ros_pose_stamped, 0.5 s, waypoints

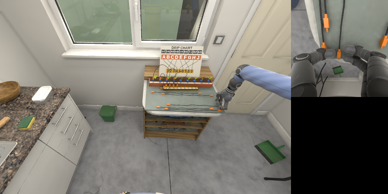R 834 -631 868, 0 0 -100, 100 -9 0, 21, tips 0 -23 158, 15 21 160, -15 21 160. Base. Camera 139 -8 1711, 68 2 -73, 2 -100 -1
pose: {position: {x: 0.8341, y: -0.6309, z: 0.8683}, orientation: {x: -0.739, y: -0.674, z: -0.002, w: 0.000}}
gripper: {position: 0.0212}
thumb: {thumb_x: 0.0000, thumb_y: -0.0225, thumb_z: 0.1584}
index: {index_x: 0.0152, index_y: 0.0211, index_z: 0.1600}
middle: {middle_x: -0.0152, middle_y: 0.0212, middle_z: 0.1603}
base: {forward: 0.0000, left: 0.0000, turn_left: 0.000}

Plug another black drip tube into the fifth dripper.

pose: {position: {x: 0.8522, y: -0.6307, z: 0.8561}, orientation: {x: -0.706, y: -0.709, z: -0.003, w: -0.003}}
gripper: {position: 0.0211}
thumb: {thumb_x: 0.0000, thumb_y: -0.0218, thumb_z: 0.1581}
index: {index_x: 0.0152, index_y: 0.0214, index_z: 0.1602}
middle: {middle_x: -0.0152, middle_y: 0.0207, middle_z: 0.1606}
